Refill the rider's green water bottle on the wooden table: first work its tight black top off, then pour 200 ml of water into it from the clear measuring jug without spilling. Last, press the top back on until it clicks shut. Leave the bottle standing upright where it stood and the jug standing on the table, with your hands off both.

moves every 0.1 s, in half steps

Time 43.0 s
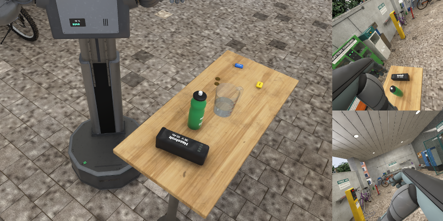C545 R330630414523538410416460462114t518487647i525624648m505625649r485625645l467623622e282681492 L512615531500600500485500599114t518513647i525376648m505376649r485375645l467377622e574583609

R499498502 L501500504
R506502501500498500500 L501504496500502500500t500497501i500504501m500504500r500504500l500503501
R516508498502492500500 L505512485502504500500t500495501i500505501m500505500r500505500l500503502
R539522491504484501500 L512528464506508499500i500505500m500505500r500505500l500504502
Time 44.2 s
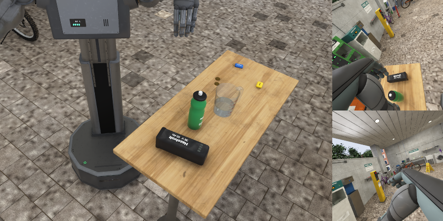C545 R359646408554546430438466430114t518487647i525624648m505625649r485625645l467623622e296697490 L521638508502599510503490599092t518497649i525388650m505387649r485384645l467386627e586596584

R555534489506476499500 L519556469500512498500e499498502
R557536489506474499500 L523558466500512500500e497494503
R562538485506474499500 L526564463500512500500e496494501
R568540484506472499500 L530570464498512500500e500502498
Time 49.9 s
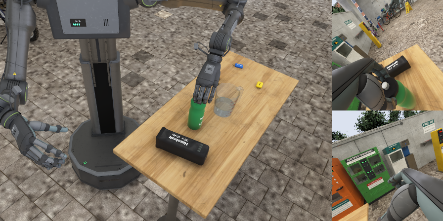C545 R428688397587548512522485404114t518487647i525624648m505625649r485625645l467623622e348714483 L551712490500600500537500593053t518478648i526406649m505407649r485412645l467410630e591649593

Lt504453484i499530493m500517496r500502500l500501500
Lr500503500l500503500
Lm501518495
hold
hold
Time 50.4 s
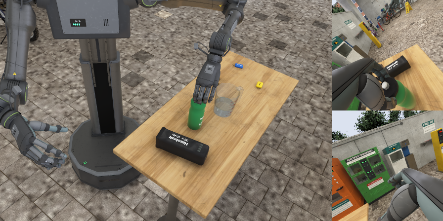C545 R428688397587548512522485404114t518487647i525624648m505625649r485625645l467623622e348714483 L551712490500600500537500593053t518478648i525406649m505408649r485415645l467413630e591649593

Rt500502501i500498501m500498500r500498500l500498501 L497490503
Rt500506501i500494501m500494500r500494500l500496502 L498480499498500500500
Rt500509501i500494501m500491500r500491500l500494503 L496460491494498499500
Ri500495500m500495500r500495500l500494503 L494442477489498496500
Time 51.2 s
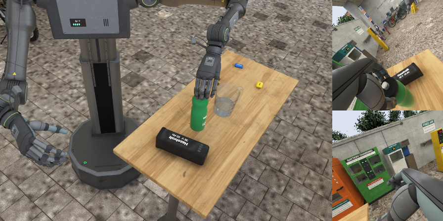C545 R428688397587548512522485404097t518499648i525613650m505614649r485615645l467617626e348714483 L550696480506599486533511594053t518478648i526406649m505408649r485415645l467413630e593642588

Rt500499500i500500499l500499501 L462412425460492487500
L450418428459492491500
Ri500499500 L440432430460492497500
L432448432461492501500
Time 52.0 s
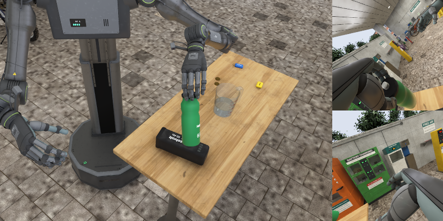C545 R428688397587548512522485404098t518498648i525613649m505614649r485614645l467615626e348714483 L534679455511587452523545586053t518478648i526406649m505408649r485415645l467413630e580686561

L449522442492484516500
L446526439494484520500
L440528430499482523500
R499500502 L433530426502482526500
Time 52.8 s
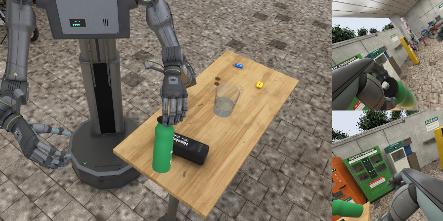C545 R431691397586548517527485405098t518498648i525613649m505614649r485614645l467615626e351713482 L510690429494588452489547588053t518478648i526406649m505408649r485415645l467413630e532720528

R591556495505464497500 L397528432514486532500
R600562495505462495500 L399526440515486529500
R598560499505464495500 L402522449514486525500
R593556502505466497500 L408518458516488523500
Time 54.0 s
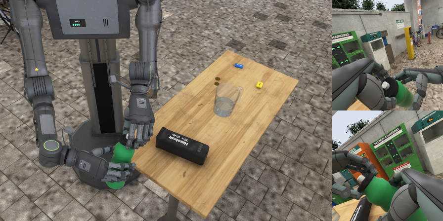C545 R475718407573541555563489423098t518498648i525613649m505614649r485614645l467615626e384699474 L479698412474590466465525591053t518478648i526406649m505408649r485415645l467413630e491721510

R543522535
R529516526
R516508517
R507502511l501498501
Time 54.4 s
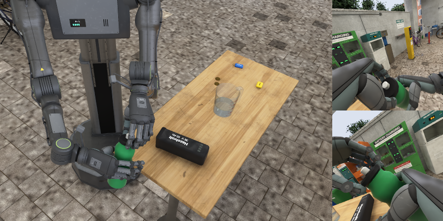C545 R482721411573541554563489423098t518498648i525613649m505614649r485614645l467616626e388701477 L479698412474590466465524591053t518478648i526407649m505408649r485415645l467413630e491721510

hold
hold
Rl500499500
Lt506454484i498530493
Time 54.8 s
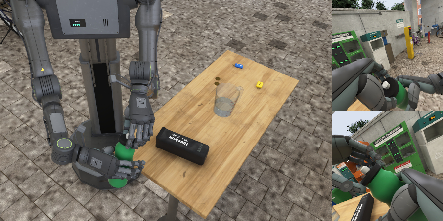C545 R482722411573541554563489423098t518498648i525613649m505614649r485614645l467615627e388702478 L479698412474591466466524591053t518478648i525407649m505408649r485415645l467413630e491721510

hold
Rm500499500r500499500l500498501
Rt500503500i500496500m500495500r500495500
R497496505500500500500
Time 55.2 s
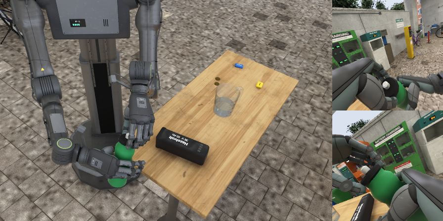C545 R482722411573541554563489424096t518498648i525612649m505612649r485613645l467612628e388701478 L479698412474591467466523591053t520478648i524406649m504408649r485415645l467413630e491720510

Rt500503500i500496500m500495500r500495500
Rt500503500i500496500m500495500r500495500 Lt503454484
Rt500503500i500496500m500495500r500495500l501500500
Rt500503500i500496500m500495500r500495500
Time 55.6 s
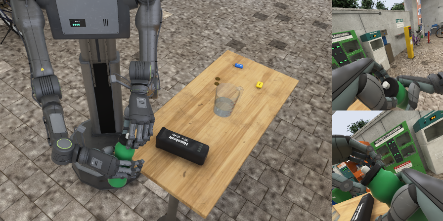C545 R482722411573541555564488424087t518502648i525607649m505606649r485607645l467612628e388701477 L479698412474591467466523591053t519478648i524406649m504408649r485415645l467413630e491720510

Rt500503500i500496500m500495500r500495500
Rt500503500i500496500m500495500r500495500
Ri500496500m500495500r500495500
Rt500503500i500496500m500495500r500495500 Lt502454484
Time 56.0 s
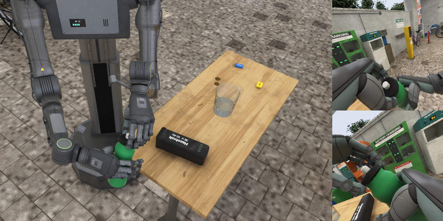C545 R482722411573541555564488424077t518506648i525602649m505599649r485600645l467613628e388701477 L479698412474591467466524591053t519478648i524406649m504408649r485415645l467413630e491720510

Rt500503500i500495500m500495500r500495500
Ri500495500m500495500r500495500
Rt500503500i500495500m500495500r500495500
Rt500503500i500495500m500495500r500495500
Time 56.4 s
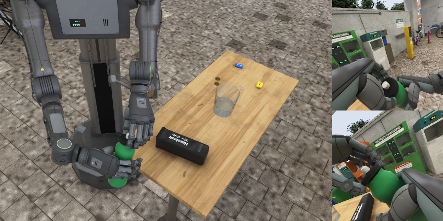C545 R482722411573541555564488424068t518509648i525596649m505593649r485594645l467613628e388701477 L479698412474591467466524591053t518478648i524407649m504408649r485415645l467413630e491721510

Rt500503500i500495500m500495500r500495500
Rt500503500i500495500m500495500r500495500
Rt500504500i500495500m500495500r500495500
Rt500504500i500495500m500495500r500495500
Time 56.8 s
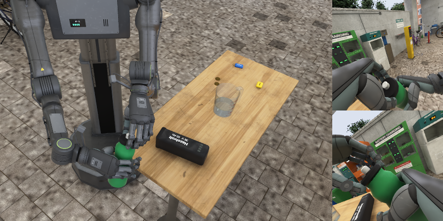C545 R482722411573541555564488424058t518513648i525590649m505587649r485587645l467613628e388701477 L479698412474591467466524591053t518478648i524407649m504408649r485415645l467413630e491721510

Rt500504500i500494500m500495500r500495500
Rt500505500i500494500m500495500r500495500
Rt500505500i500494500m500495500r500495500
Rt500505500i501500500m500495500r500495500
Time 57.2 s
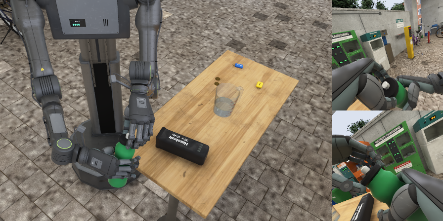C545 R482722411573541555564489424046t518518648i525583649m505580649r485581645l467613628e388701477 L479698412474591467466524591053t518478648i524407649m504408649r485415645l467413630e491721510

Rt500505500i500501500m500495500r500495500
Rt500505500m500495500r500495500
Rt500506500m500495500r500495500
Rt500506500m500495500r499500500
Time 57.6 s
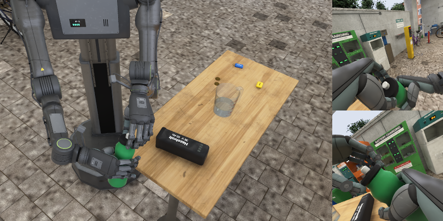C545 R482722411573541555564489424037t518524648i525584649m505574649r485576645l467613628e388701477 L479698412474591467466524591053t518478648i524407649m504408649r485415645l467413630e491721510

Rt500501500m500495500r500501500
Rm500495500
Rt500502500i500499500m499500500r500499500 Lt502454484i500530493
Rt501517496i500492498m500498498r500498499
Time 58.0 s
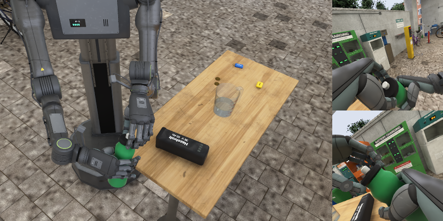C545 R482722411573541555564489424035t518524649i525584649m505570650r485577645l467613628e388701477 L479698412474591467466524591053t518478648i524407649m504408649r485415645l467413630e491721510

Rt503535489i500482495m500493496r500495499l500498501
Rt505548480i499475492m501487494r500493498l500497501
Rt503541483i499481494r501492498l500496502
Rt502537485i500485496r501492497l501496501
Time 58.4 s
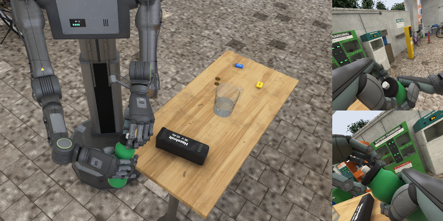C545 R482722411573541554563488424016t521537644i524574646m505567647r485576644l467611628e388702478 L479698412474591466465524591053t517478648i525407649m504408649r485415645l467413630e491721510

Rt501535487i500487497l501490503 L499498502498500499500
Rl501494502
hold
Rt499538485m500493497r500497500l502495502
L500496502
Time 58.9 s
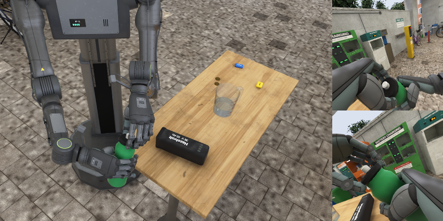C545 R482722412573541554563488424017t522535645i524573646m505566646r485573643l467609629e388702478 L479698412474591467465523591053t517478648i525406649m504408649r485415645l467413630e491720510

Rt498538486r500496499l502497501 L501492504
Rr500494498l501496501 L503486505
L504478509496500499500
L505472513
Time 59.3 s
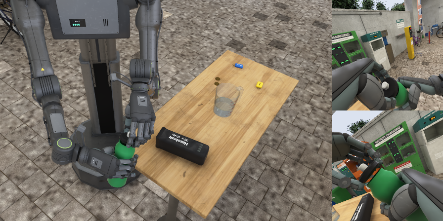C545 R482722412573541554563488424017t520535645i524573646m505566646r485573643l467607629e388702478 L479697413475591466465524591053t516478648i525406649m505407649r485415645l467413630e492720509

L506472515496500499500
L506466515
L508460517
Rt498537486 L510454518
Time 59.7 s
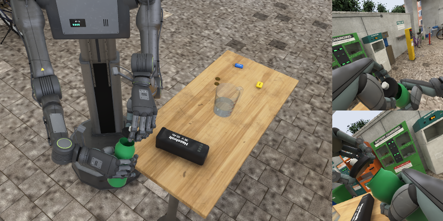C545 R482722412573541555563489423017t520535645i524573646m505566646r485573643l467606630e388702478 L481690415475590464465526590053t515478648i525406649m505407649r485415645l467413630e495719508

L510456518t506454484
L508466515
Rt499536487i501489498l501499500 L502480510
hold
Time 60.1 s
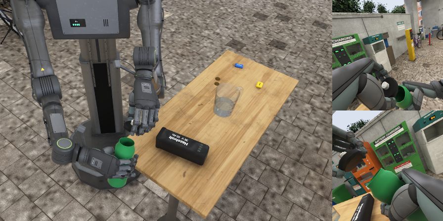C545 R482722412573541555563489423017t519535645i524574646m505566646r485574643l468607629e388702478 L483685417475590464465526590053t516478648i525406649m505407649r485415645l467413630e499716505

hold
hold
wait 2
L494484499
L488466495496500501500
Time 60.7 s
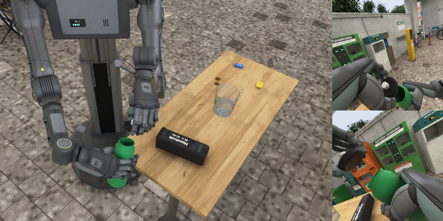C545 R482722412573541555563489423018t519535645i525574647m505566646r485574643l468607629e388702478 L482685417475590465465526590053t516478648i525406649m505407649r485415645l467413630e499715504

L480436486492502502500
R499496504 L473412482488502503500
R502484508504498499500t499535488m501493498l500499500 L472388486486500503500
R509470512507494496500 L479380499484498504500t507454484m501518495
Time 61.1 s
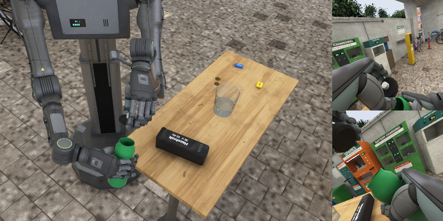C545 R482721412573541555564489424018t518535645i525574647m505566647r485574643l468607629e389701478 L479672414473588460466530589053t516478648i525406649m505407649r485415645l467413630e498708497

R520442522515490492500 L501382522481496505500
R532418531520486489500 L525394545479492505500
R542396539523484486500 L556422563481488505500
R548386544527482485500 L579452574484486502500
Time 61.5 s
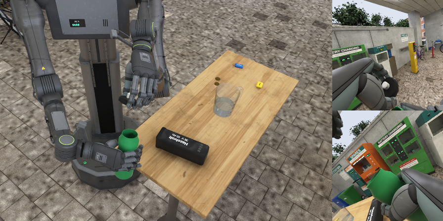C545 R486712415571532562567493426018t518534645i525574647m506567647r485574643l468607629e392698476 L480655417473582450462538584053t518478648i525406649m505408649r485415645l467413630e505700491

R546382545529480483500 L595490572490482500500
R544384545529480485500 L601520569496480499500
R541388544527480485500t501536488r501494498l499499500 L600550558504478499500
R539396542525482486500 L596570551510476500500
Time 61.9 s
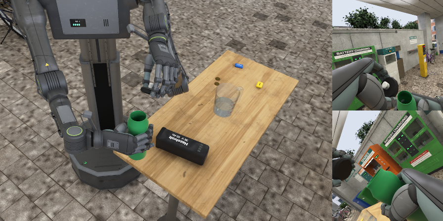C545 R495689424565512575576498435018t518534645i525574647m506567647r485574643l468607629e398691474 L499655430479579443452543576053t518478648i525406649m505408649r485415645l467413630e525702500

R529416534520486489500 L591584544515476501500
R518440524514490490500 L586590541518476500500
R508466515t502536487i499489497r500495499l499498501 L581594538520476499500
L579596539520476499500
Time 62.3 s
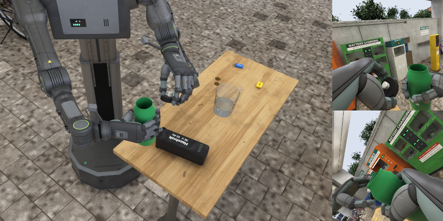C545 R500677428560501580580500440018t517534645i525574647m506567647r486575643l467606629e401687473 L515670437486584448441535573053t518478648i525406649m505408649r485415645l467413630e537708514

R497494505502500500500 L577598539522476499500
Rt502535488i500490498r500494499l500499500 L576600542523476501500
L574600544525476500500
L574600544525476500500
